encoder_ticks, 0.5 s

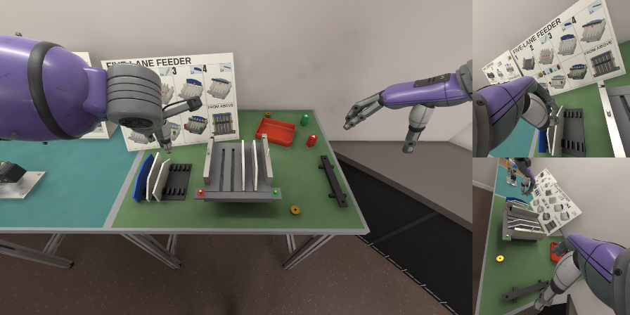R joints 54 60 -1 111 88 -93 -21, 446 -304 236, 0 0 -100, 65 76 0, 96, tips 15 -12 123, 21 106 124, 4 106 125, -13 107 122. L joints 126 48 -108 126 56 -90 110, 481 178 169, 0 0 -100, -87 -50 0, 11, tips 15 -34 124, 24 -60 125, 6 -60 126, -10 -40 66. Torso joints 443. Base. Head 0 50. Camera 158 0 503, 64 0 -76, 0 -100 0
2658,2730,2040,3314,3053,994,1814,96,15,-12,123,21,106,124,4,106,125,-13,107,122,3484,2593,816,3476,2680,1027,3302,11,15,-34,124,24,-60,125,6,-60,126,-10,-40,66,443,0,0,2048,2047,2615

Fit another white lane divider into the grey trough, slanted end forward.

2654,2730,2040,3313,3052,996,1813,96,15,-12,123,21,106,124,4,106,125,-13,107,122,3362,2505,823,3271,2793,857,3713,11,15,-33,124,24,-60,125,6,-60,126,-10,-40,65,444,0,0,2048,2047,2615
